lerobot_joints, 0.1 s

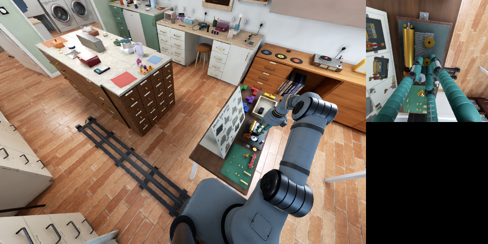R joints 12 -16 61 71 -15 57 121, 678 9 63, 0 0 -100, 75 -66 0, 24. Torso joints 858. Base. Camera -1 210 820, 47 32 -82, 57 -82 0
{"j1.pos": 11.5, "j2.pos": -16.5, "j3.pos": 60.6, "j4.pos": 70.7, "j5.pos": -14.9, "j6.pos": 56.9, "j7.pos": 121.1, "grip.pos": 19, "t1.pos": 857.9, "forward.pos": 0.0, "left.pos": 0.0, "turn_left.pos": 0.0}

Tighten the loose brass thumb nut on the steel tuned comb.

{"j1.pos": 10.5, "j2.pos": -15.0, "j3.pos": 60.4, "j4.pos": 71.4, "j5.pos": -14.7, "j6.pos": 56.3, "j7.pos": 149.4, "grip.pos": 15, "t1.pos": 858.6, "forward.pos": -0.1, "left.pos": 0.1, "turn_left.pos": 0.0}
